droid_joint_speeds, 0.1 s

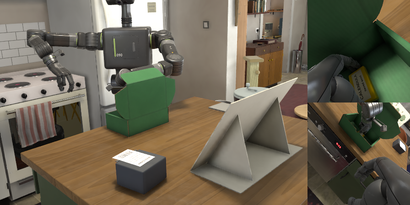R joints 107 64 -112 101 119 -51 -39, 442 -242 153, 0 0 -100, 42 91 0, 43, tips 15 18 124, 23 76 126, 6 76 125, -10 40 66, -22 39 59. L joints 70 16 -82 72 36 -95 103, 574 138 19, 0 -1 -100, -66 -75 1, 90, tips 15 6 125, 24 -100 126, 7 -100 125, -10 -41 62, -21 -39 58. Torso joints 380. Base. Camera 1963 363 521, -95 -10 -28, -9 99 -4

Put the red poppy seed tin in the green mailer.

[0.00, 0.00, 0.00, 0.00, 0.00, 0.00, 0.00, 0.55, 0.000, 0.000, 0.000, 0.000, 0.000, 0.000, 0.000, 0.000, 0.000, 0.000, 0.000, 0.000, 0.000, 0.000, 0.000, 0.03, 0.03, 0.03, 0.06, 0.02, -0.06, -0.01, 0.06, 0.000, 0.000, 0.000, 0.000, 0.000, 0.000, 0.000, 0.000, 0.000, 0.000, 0.000, 0.000, 0.000, 0.000, 0.000, 0.000, 0.000, 0.000, 0.00]
